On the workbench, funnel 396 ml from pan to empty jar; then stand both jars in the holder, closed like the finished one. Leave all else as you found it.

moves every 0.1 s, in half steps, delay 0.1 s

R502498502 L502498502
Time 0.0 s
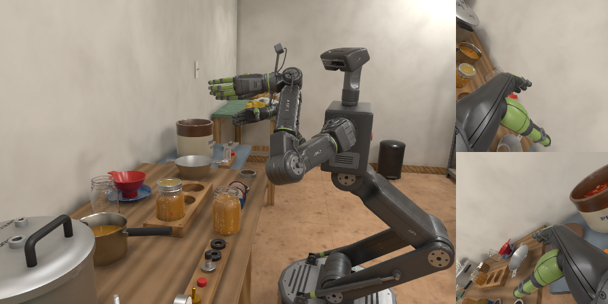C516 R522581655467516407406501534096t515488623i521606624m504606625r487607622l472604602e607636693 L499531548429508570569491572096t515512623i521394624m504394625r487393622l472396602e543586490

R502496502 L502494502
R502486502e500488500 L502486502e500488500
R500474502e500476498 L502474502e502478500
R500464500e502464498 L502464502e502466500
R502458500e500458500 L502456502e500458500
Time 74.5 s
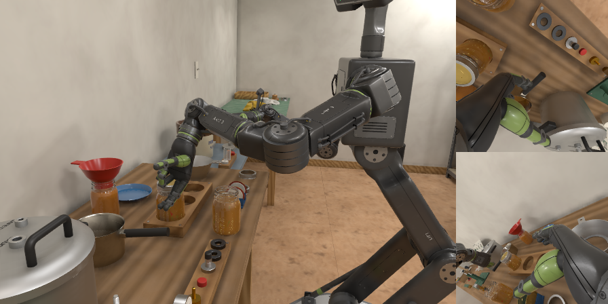C516 R506574574482516403402501518096t515488623i521606624m504606625r487607622l472604602e606602610 L463584446448526419496404472096t515513623i524394624m506394625r490461570l478461562e532553425

Lr500500498
Lr500500499
hold
hold
hold
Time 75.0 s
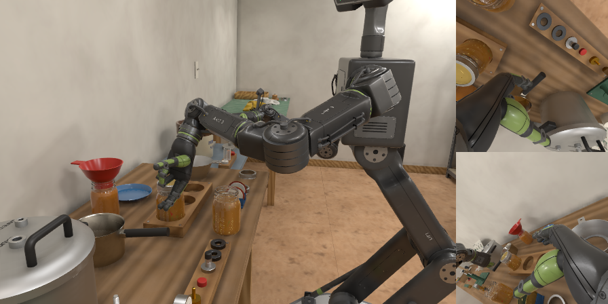C516 R506574574482516403402501518096t515488623i521606624m504606625r487607622l472604602e606602610 L463584446448526419496404472096t515512623i524394624m506393625r490460566l479461559e532553425

hold
hold
hold
hold
hold
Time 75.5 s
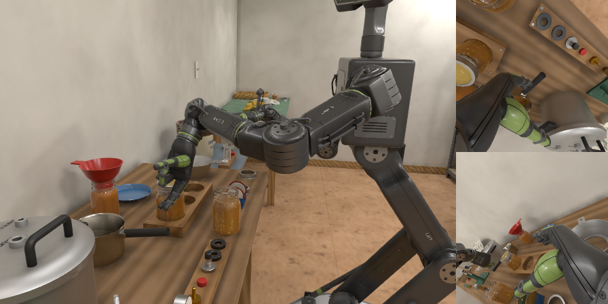C516 R506574574482516403402501518096t515488623i521606624m504606625r487607622l472604602e606602610 L463584446448526419496404472096t515512623i524394624m506393625r490460566l479461559e532553425

hold
hold
hold
hold
hold
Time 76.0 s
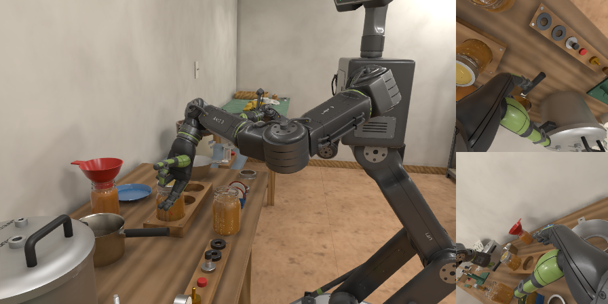C516 R506574574482516403402501518096t515488623i521606624m504606625r487607622l472604602e606602610 L463584446448526419496404472096t515512623i524394624m506393625r490460566l479461559e532553425

hold
hold
hold
hold
hold
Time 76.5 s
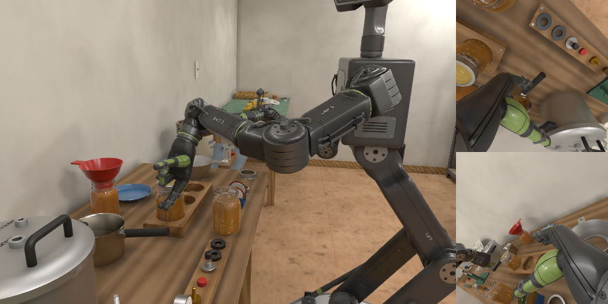C516 R506574574482516403402501518096t515488623i521606624m504606625r487607622l472604602e606602610 L463584446448526419496404472096t515512623i524394624m506393625r490460566l479461559e532553425

hold
L496492508506496508500t500495501i500503501m500503500
L491484516515490515500t500483501i500516501m500513500
L485476523523484525500t500484501i500515501
L481472529530480531500t500488500i500511500m500512500
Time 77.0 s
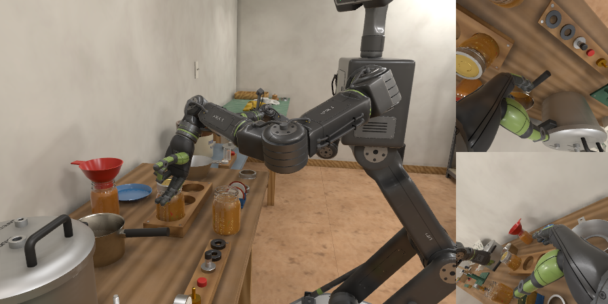C516 R506574574482516403402501518096t515488623i521606624m504606625r487607622l472604602e606602610 L461582448450528418505406465082t515501624i523406626m506402625r490460566l479461559e532553426

L478470535534478534500t500487500i500511500m500512500
L474468537538476536500t500486500i500511500m500512500
L474470535544476536500t500486500i500511500m500512500
L474474535546478534500t500490500i500512500m500512500
L476478535546478532500t500493500i500505500m500512500
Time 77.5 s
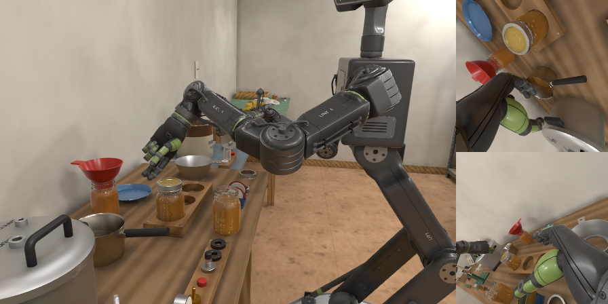C516 R506574574482516403402501518096t515488623i521606624m504606625r487607622l472604602e606602610 L454575458457543421542432440044t515481624i523423626m506421625r490460566l479461559e531555429

L476480535548478530500t500498500i500506500m500505500
L474480535549480528500t500502500i500502500m500500499
L474482535551480527500t501493499i500507499m500503499r500500499l500500499
L476486535553480523500t501500500i500502500m500500501r500499500l500500501
L476488535555482521500t501491498i500505499m500504499r500500499l500500499
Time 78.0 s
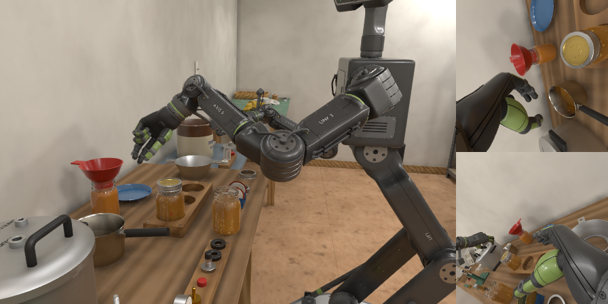C516 R506574574482516403402501518096t515488623i521606624m504606625r487607622l472604602e606602610 L447571468457566439568479430029t515475624i524432625m506430624r490460566l479461559e531560431

L476488533555484519500t499502500i500498500m500501500r500500501l500500501
L476490531557486517500m500501500
L476494533557488515500
L476498533557490513500e513530511
L476502533559492511500r500500499
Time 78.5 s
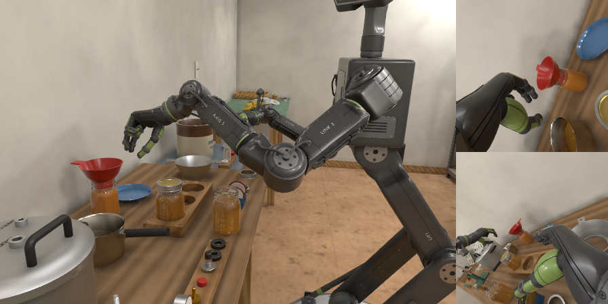C516 R506574574482516403402501518096t515488623i521606624m504606625r487607622l472604602e606602610 L439570479452584474577525441030t515476624i524431625m506431625r490460567l479461560e533568435

L475506529559492509500
L479510527554496505500
L481510523546498504500
L487506517534498502500
L493504512524498503500
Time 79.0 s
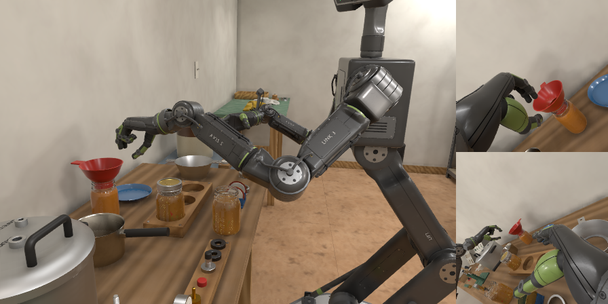C516 R506574574482516403402501518096t515488623i521606624m504606625r487607622l472604602e606602610 L433572487449585511577552463030t515476624i524431625m506431625r490460566l479461560e537576440

L496500506
hold
L502498502500500500500
hold
L502500500
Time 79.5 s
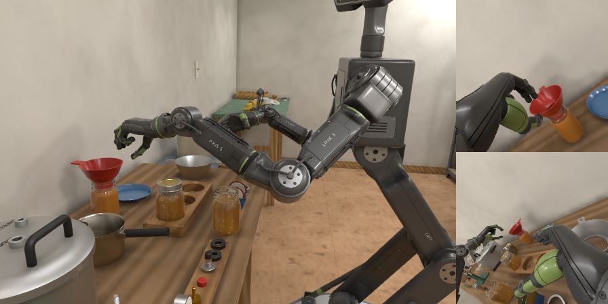C516 R506574574482516403402501518096t515488623i521606624m504606625r487607622l472604602e606602610 L432573489448583520577556470030t515476624i524431625m506431625r490460566l479461560e537578441

L494512502
L486526505
L478538509
L474546509
L476544509
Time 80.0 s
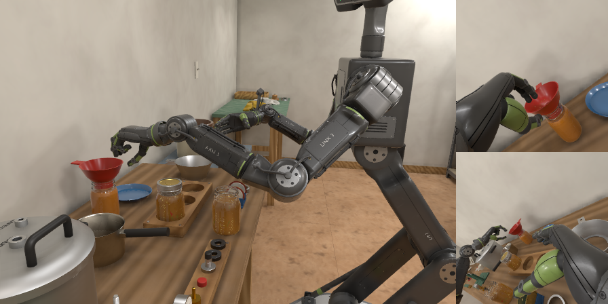C516 R506574574482516403402501518096t515488623i521606624m504606625r487607622l472604602e606602610 L429579490448583520577556470030t515476624i524431625m506431625r490460566l479461560e537579444

L480536507
L484526505
L488518505
hold
L500500502
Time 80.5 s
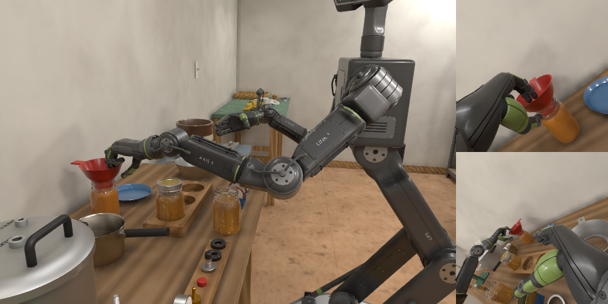C516 R506574574482516403402501518096t515488623i521606624m504606625r487607622l472604602e606602610 L423589492448583520577556470030t515476624i524431625m506431625r490460566l479461560e535579448

L502498500
hold
Lt500496500i500504500m500504500
hold
Lt500496500i500505500m500504500
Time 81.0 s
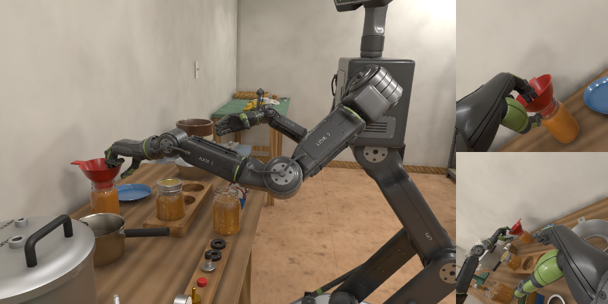C516 R506574574482516403402501518096t515488623i521606624m504606625r487607622l472604602e606602610 L423589492448583520577556470026t515474624i524433625m506433625r490460566l479461560e535579448

Lt500497500i500505500m500504500
Lt500497500i500505500m500504500
Lt500497500i500505500m500504500
Lt500497500i500505500m500504500
Lt500496500i500505500m500504500
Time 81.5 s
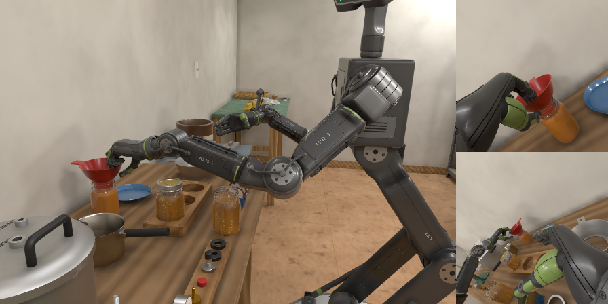C516 R506574574482516403402501518096t515488623i521606624m504606625r487607622l472604602e606602610 L423589492448583520577556470014t515469624i524441625m506439625r490460566l479461560e535579448

Lt500496500i500505500m500505500
Lt500502500i500506500m500505500
Li500506499m500505500
Li500504499m500505500
Lt500496499i499502499m500500499l500500499
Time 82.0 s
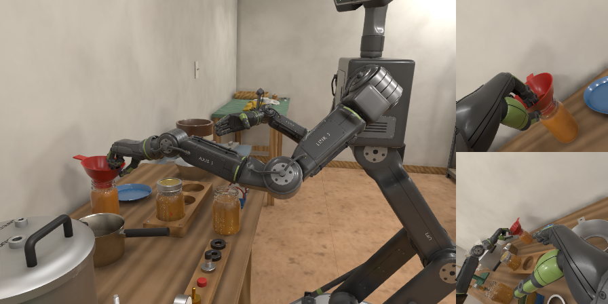C516 R506574574482516403402501518096t515488623i521606624m504606625r487607622l472604602e606602610 L423589492448583520577556470007t515468624i524447626m506446625r490460566l479461560e535579448

Lt501489497i499504498m500502498r500500498l500500498
Lt502482495i498507497m499505497r500500497l501500497
Lt502484495i498508497m499506497r500500497
Lt501486496r500500497l501499497
Lt501486495i497510496m500507496r500500497
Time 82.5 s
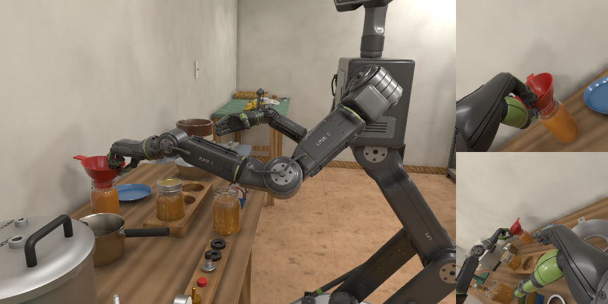C516 R506574574482516403402501518096t515488623i521606624m504606625r487607622l472604602e606602610 L422589492448583520577556470000t515462623i524449625m506448624r490460563l479461557e535579448

Lr500500497l500500498
Lt502485494m500508496r500500497l500500498
Lt502484494i498510496l500500498
Lr500499498l500499498
Lt502483494i498511496r500499498l500499498
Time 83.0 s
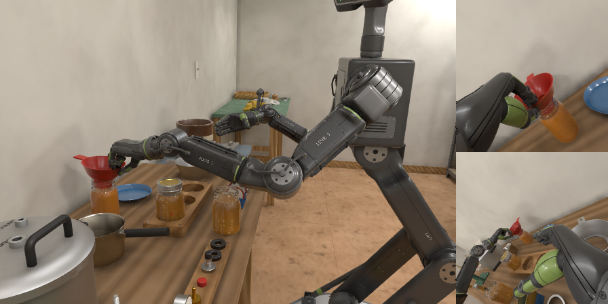C516 R506574574482516403402501518096t515488623i521606624m504606625r487607622l472604602e606602610 L423589492448583520577556470000t515462623i523450625m507449624r490460559l479460553e535579448

hold
hold
Lt502482493i496510495r499499499l500499499
hold
hold
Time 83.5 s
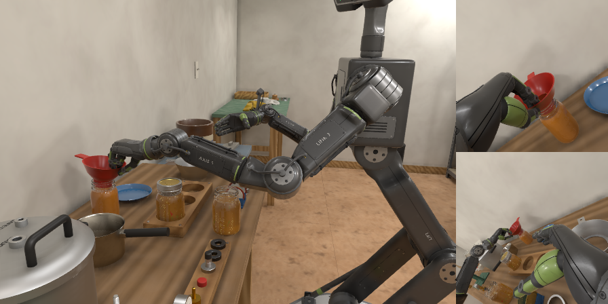C516 R506574574482516403402501518096t515488623i521606624m504606625r487607622l472604602e606602610 L423589492448583520577556470000t515463624i524451625m507449624r490459556l478459551e535579448

L502496500r500498499
L502484500
L502470500
L502462500
L502456502
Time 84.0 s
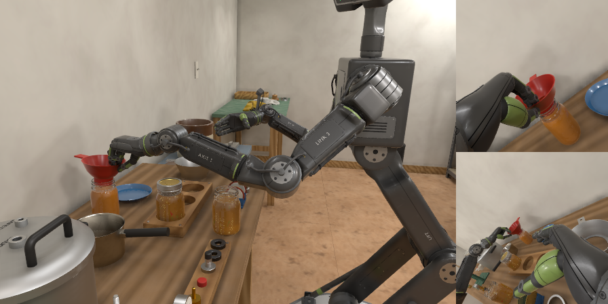C516 R506574574482516403402501518096t515488623i521606624m504606625r487607622l472604602e606602610 L422585492448583520577556470000t515463623i524450625m507448624r490457556l478458551e534578448

L502444504
L503432512
L506420534500496500500
L509420558500494500500
L512446583500492500500
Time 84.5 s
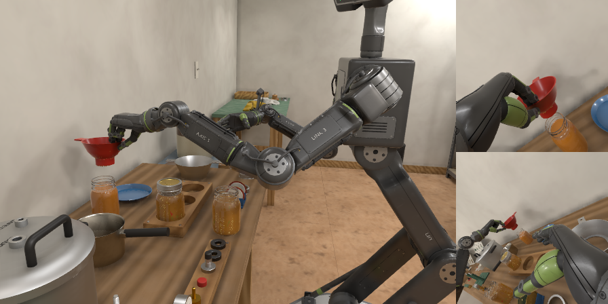C516 R506574574483516403402501518096t515488623i521606624m504606625r487607622l472604602e606602610 L423568497448583519578556471000t515462623i524450625m507448624r490457556l478458551e530573450

L513482599500490500500
L513520599498490502500
L513548589498490502500e507520560
L512572577500490500500e508514534
L511582566500492500500e509514528
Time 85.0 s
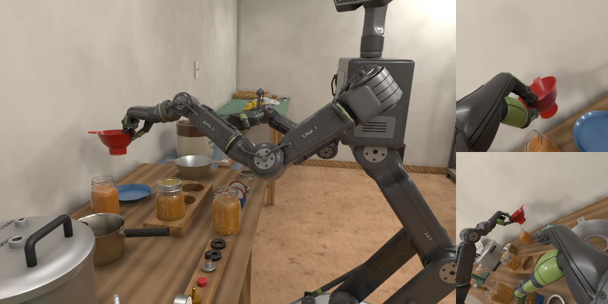C516 R506574574482516403402501518096t515488623i521606624m504606625r487607622l472604602e606602610 L426571522446583514580556478000t515462623i524450625m507448624r490457556l478458551e528575467

L509590552500494502500e518524535
L508594544502496502500
L508586536500496500500
L507572528
L505552520500498500500
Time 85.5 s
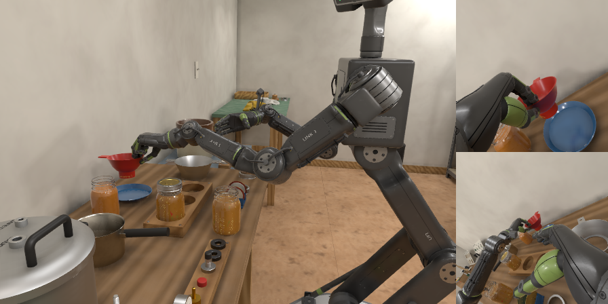C516 R506574574482516403402501518096t515488623i521606624m504606625r487607622l472604602e606602610 L428596535445583511581556483000t515462623i524450625m507448624r490457556l478458551e533581477

L505536512
L504518506
L502504500
hold
hold
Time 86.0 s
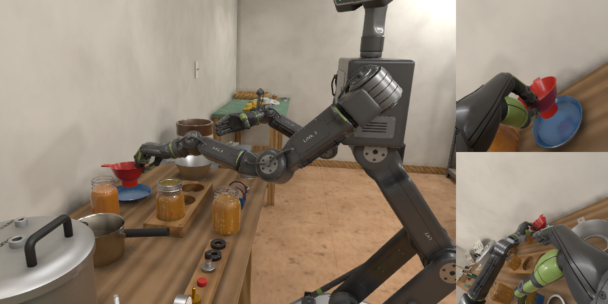C516 R506574574482516403402501518096t515488623i521606624m504606625r487607622l472604602e606602610 L428603538445583511581556483000t515462623i524450625m507448624r490457556l478458551e535583482

Lt503483493m498509495
hold
L502496496
hold
L502496496
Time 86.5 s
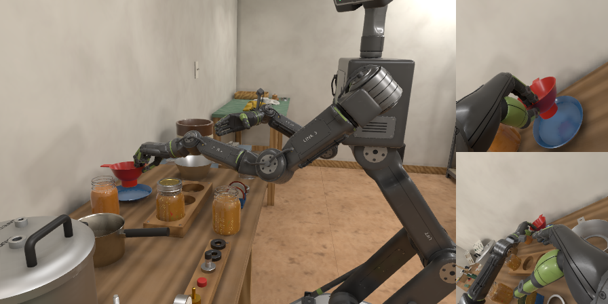C516 R506574574482516403402501518096t515488623i521606624m504606625r487607622l472604602e606602610 L428603537445583511581556483000t515462623i524450625m505448624r490457556l478458551e535582482

hold
hold
hold
L500516494506500504500
L499534490512500505500
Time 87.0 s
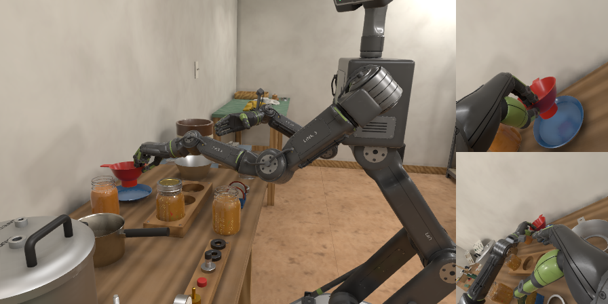C516 R506574574482516403402501518096t515488623i521606624m504606625r487607622l472604602e606602610 L428603537445583511581556483000t515462623i524450625m505448624r490457556l478458551e535582481

L502540492512500503500
L502532496508500504500
L502524496
L502516496
hold
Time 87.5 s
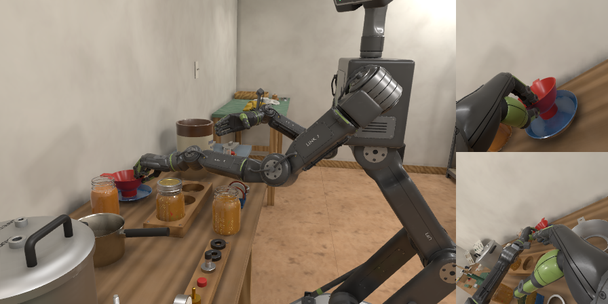C516 R506574574482516403402501518096t515488623i521606624m504606625r487607622l472604602e606602610 L427612536443580517579559488000t515462623i524450625m505448624r490457556l478458551e538586482

L502500498
hold
hold
hold
hold
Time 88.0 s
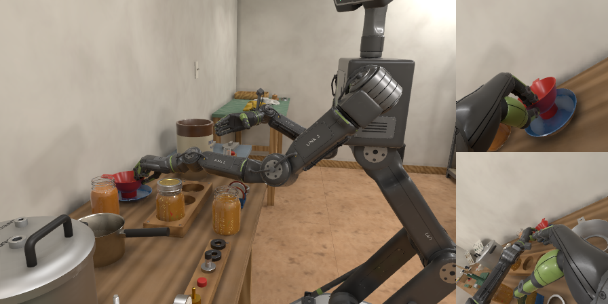C516 R506574574482516403402501518096t515488623i521606624m504606625r487607622l472604602e606602610 L427613536443580517579559488000t515462623i524450625m505448624r490457556l478458551e538586483

hold
Lt502487495i497509496m500507496
Lt501495499i499503499m500503499
Lt500501500i500499500m500499500
Lt500503500i500497500m500497500
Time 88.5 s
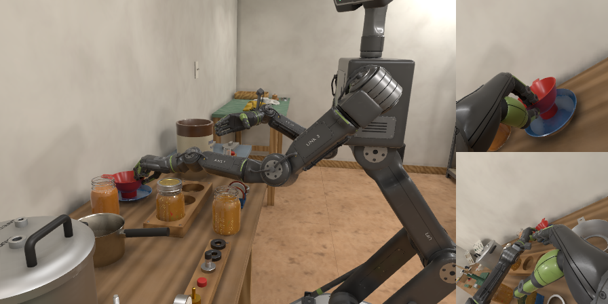C516 R506574574482516403402501518096t515488623i521606624m504606625r487607622l472604602e606602610 L427613536443580517579559488000t515463623i524450625m506448625r490457556l478458551e538586483

Lt500504500i501493501m500495500
Lt500513500i502483500m500485500r500501502l500501501
Li500485500r500502506l501502505
Lt500506501r500502504l500501504
Lt500500501r500503504l501502504
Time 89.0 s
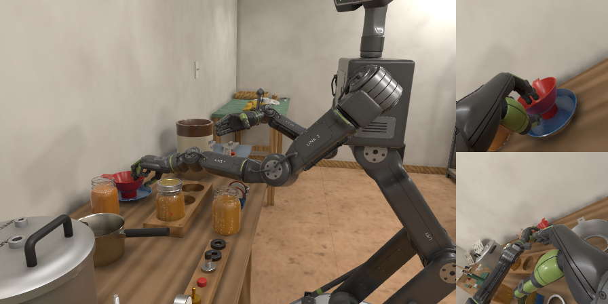C516 R506574574482516403402501518096t515488623i521606624m504606625r487607622l472604602e606602610 L427613536443580517579559488028t515476624i525433625m506433625r490459559l478460554e538586483

Lr500502504l501502503
Ll501501503
hold
Lr500499502l500500501
Ll500500501
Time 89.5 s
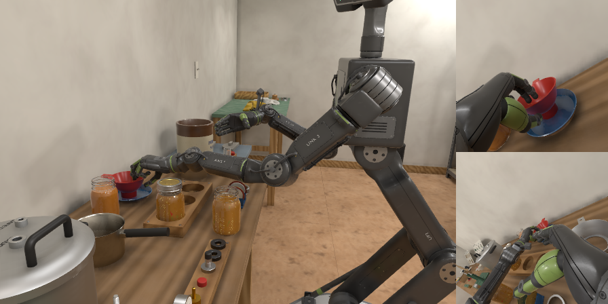C516 R506574574482516403402501518096t515488623i521606624m504606625r487607622l472604602e606602610 L427613536443580517579559488028t515475625i524431625m506431625r490461564l479461558e538586483

hold
Ll500499501
Lr500500501
hold
hold
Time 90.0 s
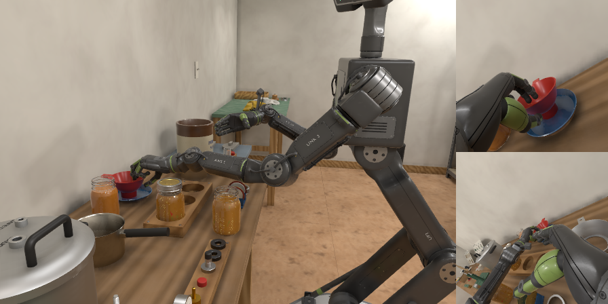C516 R506574574482516403402501518096t515488623i521606624m504606625r487607622l472604602e606602610 L427613536443580517579559488028t515475625i524431625m506431625r490460566l478461559e538586483

hold
hold
hold
hold
hold
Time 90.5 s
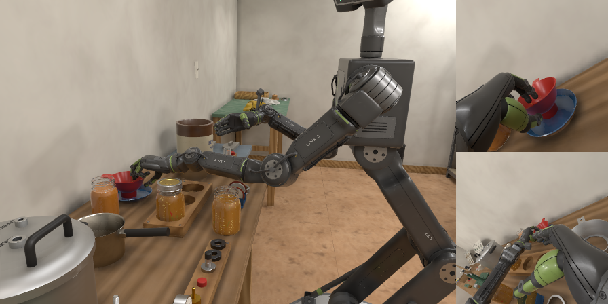C516 R506574574482516403402501518096t515488623i521606624m504606625r487607622l472604602e606602610 L427613536443580517579559488028t515475625i524431625m506431625r490460566l478461560e538586483

hold
hold
hold
hold
hold
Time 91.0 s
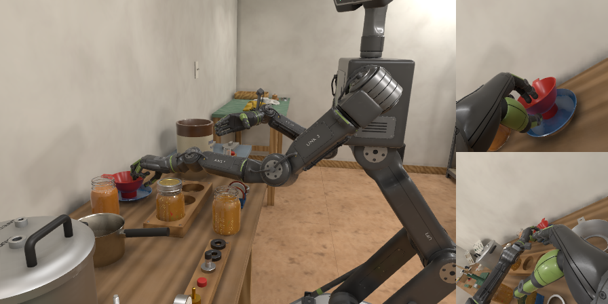C516 R506574574482516403402501518096t515488623i521606624m504606625r487607622l472604602e606602610 L427613536443580517579559488028t515475625i524431625m506431625r490460566l478461560e538586483

hold
hold
hold
hold
hold
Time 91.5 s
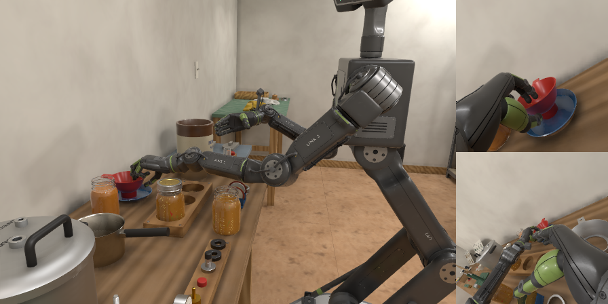C516 R506574574482516403402501518096t515488623i521606624m504606625r487607622l472604602e606602610 L427613536443580517579559488028t515475625i524431625m506431625r490460566l478461560e538586483

hold
hold
Ri501500500r500494501l500499500
Ri502500500m501500500r500467498l502482507
Rm502500500r502439474l505451500
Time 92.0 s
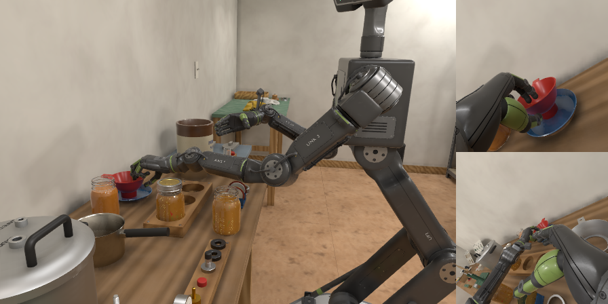C516 R506574574482516403402501518096t515488623i522605624m504606625r487602622l472602603e606602610 L427613536443580517579559488028t515475625i524431625m506431625r490460566l478461560e538586483

Ri502500500r502447453l507439474
Rr504472453l505458452
Rl503486463
Rr500499492l500500482
Rr500500498l500501496
